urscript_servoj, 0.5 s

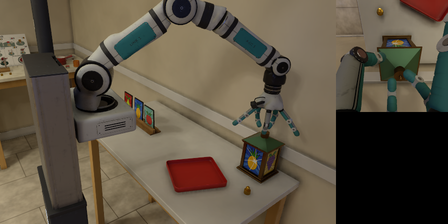R joints 24 44 78 0 58 -66, 643 -262 1104, 0 0 -100, 74 67 -1, 45, tips 0 -31 146, 113 -37 129, 18 25 146, -18 25 147, -112 -37 129. Torso joints 845. Base. Camera -176 -884 1591, 47 78 -42, 87 -50 4
servoj([0.4213, 0.7719, 1.3574, -0.0056, 1.0129, -1.1548])
rq_move(182)
set_thumb([0.000, -0.031, 0.146])
set_index([0.113, -0.037, 0.129])
set_middle([0.018, 0.025, 0.146])
set_ring([-0.018, 0.025, 0.147])
set_little([-0.112, -0.037, 0.129])
set_torso([0.845])
set_base([0.000, 0.000, 0.0000])

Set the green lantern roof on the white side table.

servoj([0.3533, 0.8754, 1.1829, -0.0087, 1.0821, -1.0390])
set_index([0.112, -0.037, 0.129])
